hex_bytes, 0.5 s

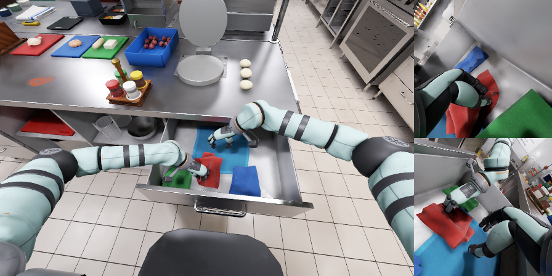R 45 534 333, 0 100 0, -99 0 10, 40, tips 13 13 104, 18 65 105, 4 65 105. L -36 641 244, 3 100 0, -99 3 11, 0, tips 12 -33 105, 18 -46 106, 3 -43 106. Base. Head 6 46. Camera 1325, -1 82 57, 100 2 0

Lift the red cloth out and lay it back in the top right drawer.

8008008008008008008048008008008008008008008008008077F678680C8017FFFFF8037B17D47FC82B7E98078167EE800800800800800
